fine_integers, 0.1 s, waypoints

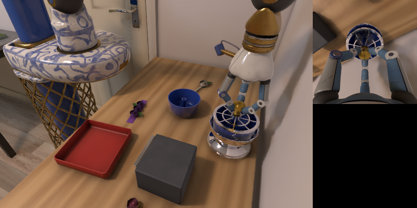R 657 -96 944, -1 0 -100, 87 50 0, 22, tips 0 -19 145, 16 9 145, -16 9 145. Base. Camera 643 -525 1256, -35 70 -62, 90 43 -3
65736,-9581,94428,-15683,-27143,-2,2158,0,-1929,14546,1597,944,14511,-1592,947,14534,0,0,0

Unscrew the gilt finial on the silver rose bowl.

65743,-9650,94428,-5865,-30794,1,759,0,-65,13553,-620,-363,13030,759,-409,12964,17,-7,-1
